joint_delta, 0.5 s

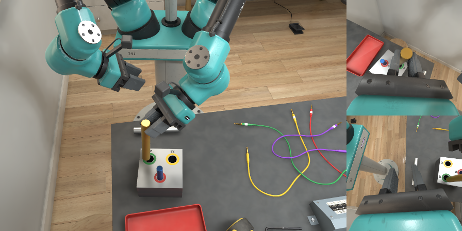R joints -9 34 97 35 64 64, 552 -78 214, -25 74 -63, 95 32 0, 35. L joints -15 44 88 62 26 -102, 705 -30 199, 42 -74 -53, -87 -50 0, 21. Camera 1103 34 732, -63 -1 -77, -2 100 0

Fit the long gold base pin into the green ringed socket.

L485500499403486599479
